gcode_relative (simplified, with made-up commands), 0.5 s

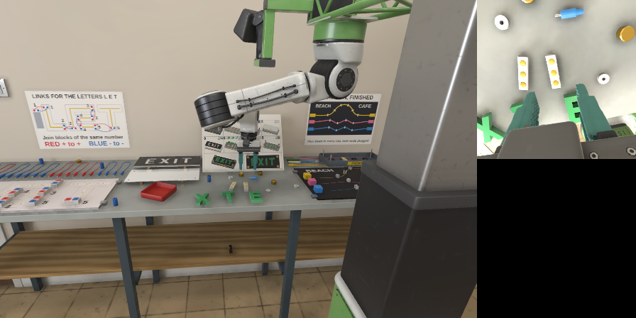R 566 211 108, 1 0 -100, -8 -100 0, 50. Base. Camera -451 381 537, 93 -12 -36, -12 -99 2

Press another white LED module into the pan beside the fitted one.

M100 (base) 0.3 5.5 0.0
